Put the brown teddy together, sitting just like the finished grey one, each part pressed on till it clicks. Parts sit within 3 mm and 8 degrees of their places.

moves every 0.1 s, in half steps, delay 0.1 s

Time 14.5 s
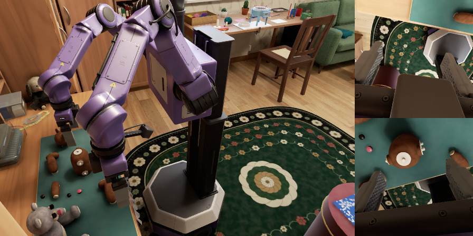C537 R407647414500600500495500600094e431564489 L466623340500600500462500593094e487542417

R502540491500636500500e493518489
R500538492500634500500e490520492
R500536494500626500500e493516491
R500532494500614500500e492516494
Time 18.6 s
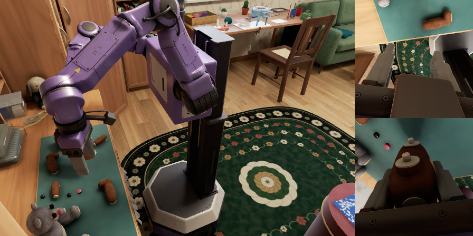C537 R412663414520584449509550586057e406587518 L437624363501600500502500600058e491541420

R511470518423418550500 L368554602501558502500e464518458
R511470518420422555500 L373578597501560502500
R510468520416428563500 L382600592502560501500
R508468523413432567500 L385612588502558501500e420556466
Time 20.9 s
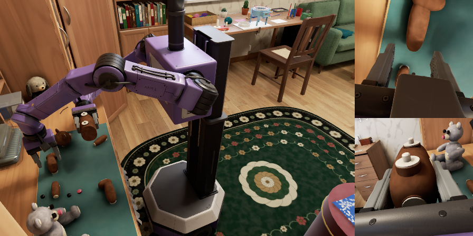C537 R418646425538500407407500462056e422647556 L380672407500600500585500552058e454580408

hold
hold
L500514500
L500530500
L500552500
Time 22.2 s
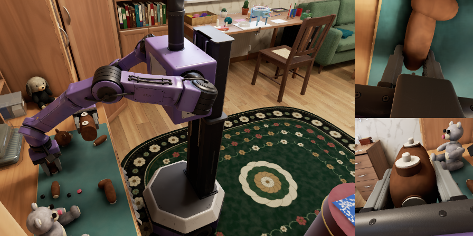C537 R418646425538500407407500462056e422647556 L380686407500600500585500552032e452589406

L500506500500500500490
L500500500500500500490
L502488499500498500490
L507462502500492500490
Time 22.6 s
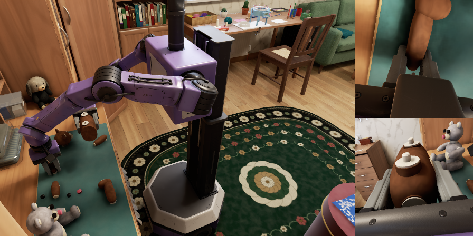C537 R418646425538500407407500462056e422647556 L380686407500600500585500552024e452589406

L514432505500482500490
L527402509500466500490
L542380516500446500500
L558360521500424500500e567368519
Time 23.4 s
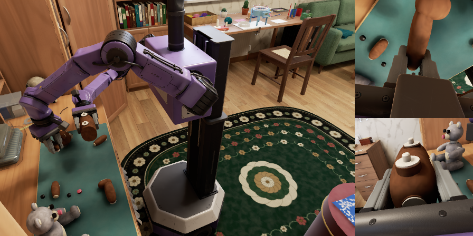C537 R418646425538500407407500462056e422648556 L390655411499600500549501587023e465561411

L588358534501396498500e611406519
L592380535501402498500e609420514
L592404535501410498500e605434511
L581436532501428498500e585452501
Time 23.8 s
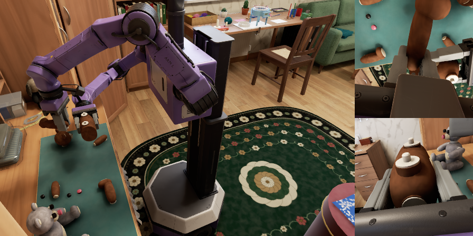C537 R418646425538500407407500462056e422647556 L405631416499600500490500600023e485543415

L563464524501448498500e565468501
L539486514499470498500e539482500
Le521492500
L507502502500494500500
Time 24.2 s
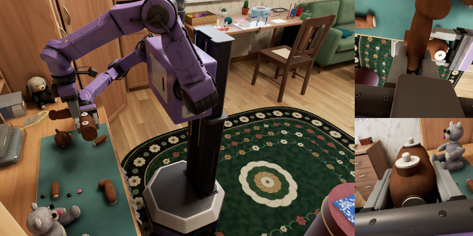C537 R418646425538500407407500462056e422647556 L414625420500600500465500594023e492540415

hold
L502502499
hold
L502504499
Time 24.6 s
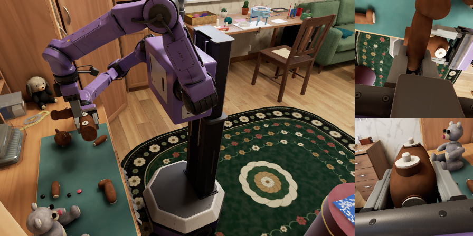C537 R418646425538500407407500462056e422648556 L415625420500600500462500593023e493539415

L505512503499500498500
L507524504499498498500
L512540505
L514550506499496498500e491504498
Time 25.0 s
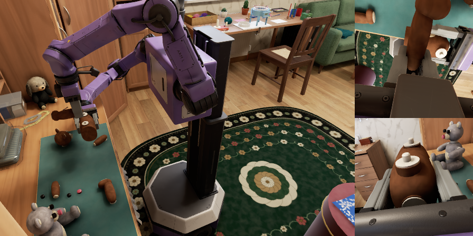C537 R418646425538500407407500462056e422648556 L416626420500600500462500592023e493539415

L514550505499498498500e489504491
L509542504499498498490e489504484
L504530501499500498490e492504486
L502520501500500500490
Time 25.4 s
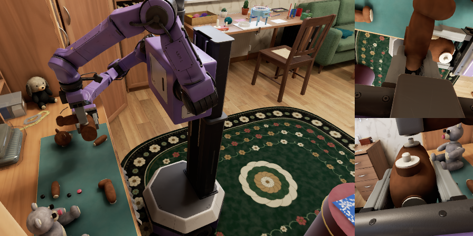C537 R418646425538500407407500462056e422647556 L417633421502600499461501592027e491540414

L500512500500500500490
L500506500500500500490
L500504500500500500490
hold
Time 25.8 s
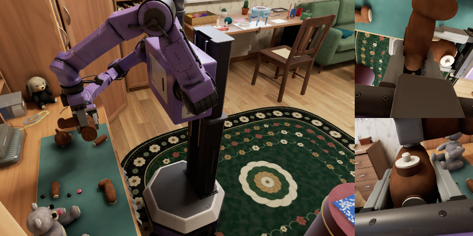C537 R418646425538500407407500462056e422647556 L418635421502600500461501592031e490541413

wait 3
L501510502
L499518504
L500526506
L498530509
L499534511
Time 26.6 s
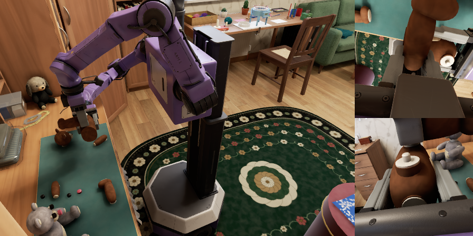C537 R417647425537501407407500463056e422647556 L417635421502600499461501592031e489541413

L499538511
L499542513
R505484495494498500500 L499542513
R506480492 L499540513
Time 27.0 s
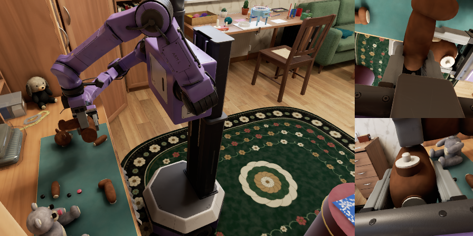C537 R417649426537503407407501463056e422647557 L417638422501600499461501592032e488542414

L501534510
L504522507
L505510503
L506498500
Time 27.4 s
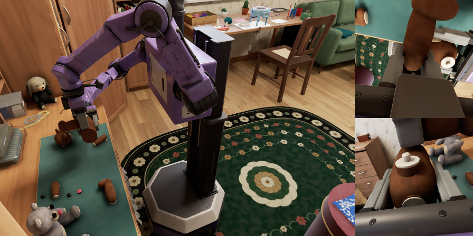C537 R417650426537503407407501463056e422647557 L416639422501600499460502592032e487542414

L506490498
L505486496
L505482496
L503486497
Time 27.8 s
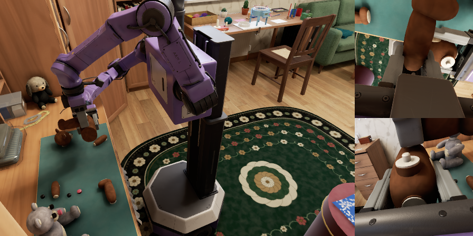C537 R417647425537501407407501463056e422647556 L417636421501600498460502592031e490541414

hold
hold
hold
hold
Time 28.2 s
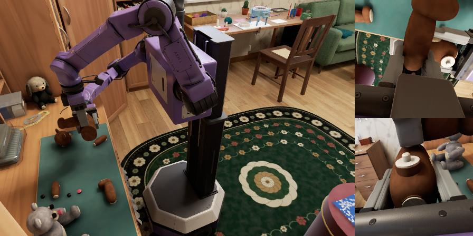C537 R418646425538500407407500462056e421647556 L418635421502600498460502592031e490541414

L501498502502502499515
hold
hold
L502502499502500499500
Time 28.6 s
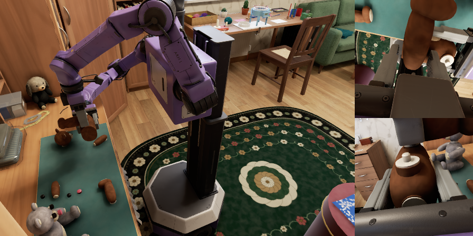C537 R418646425538500408408500462056e422648556 L417634421502600498461502592046e490541414

L502490499
L500464500
L500446500
L500444500
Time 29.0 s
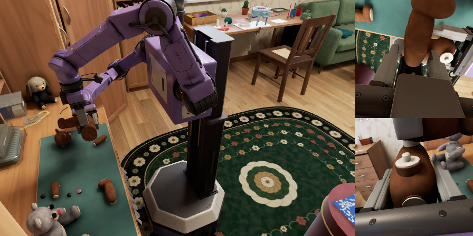C537 R418646425538500408408500462056e422648556 L417631421502600499461501592046e491540413

L500444500
L500438500
R498502507 L500436500
R492502523 L500442500
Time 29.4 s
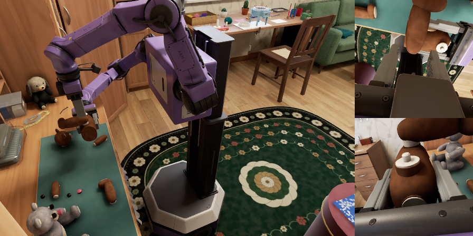C537 R418646425538500408408500462056e422648556 L417622421502600499461501592046e494539413

R489502528 L502458499e512496476
R490502524 Le502504439
L500492500e491514405
L499500498e483526386
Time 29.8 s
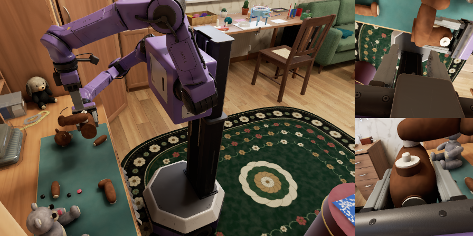C537 R416646428538500407407500462056e423647558 L418615421502600499461502592046e496538410

Le478538382
Le475548385
Le470558390
R494502516 L498504501501498502504e470560407
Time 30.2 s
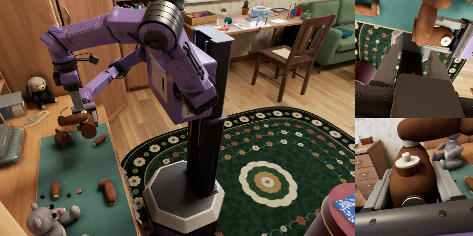C537 R416646428538500407407500462056e423647559 L418615421502600499461502592046e492545389

R476502556 L500516506501496502500e475546438
R456502605 L500532515501492502500e480526472
R441500647 L503560532500484500500e477512500
R433500672 L504586551500476500500e470506519
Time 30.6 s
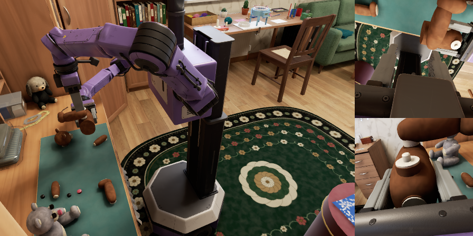C537 R411646440538500407407500462056e426643567 L417619423501600499457501590050e488551381

R429500679e540418599 L503616565500468500500e458508536
R427500680e535408588 L504638574501464502500e447510550
R429500673e528402573 L503654580501460502500e438516563
R434498659 L505662586501456502500e429522575
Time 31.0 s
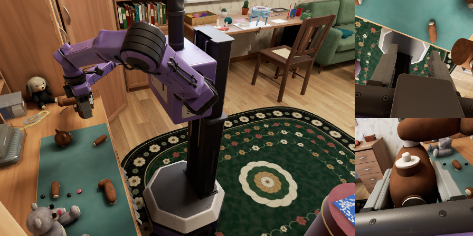C537 R402647464538500407407500462056e431635579 L418634432502600499444501583050e483552385

R448498626 L505664588501456502500e428530584
R464498589 L504658584501458504500e429534590
R480500549 L504642576501462504500e438538585
L503620563501468504500e446542569
